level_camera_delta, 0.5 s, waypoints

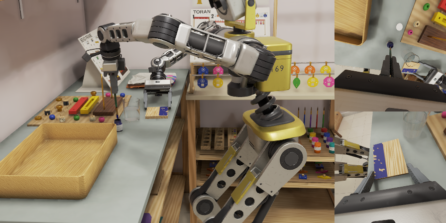R -62 574 1851, -3 67 -74, -100 0 3, 89. L -204 424 1591, 1 98 18, 2 -18 98, 5. Base. Camera 591, -1 31 95, 100 4 0

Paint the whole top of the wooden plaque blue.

R500500500500500500490 L500539507500500500495 B500500500
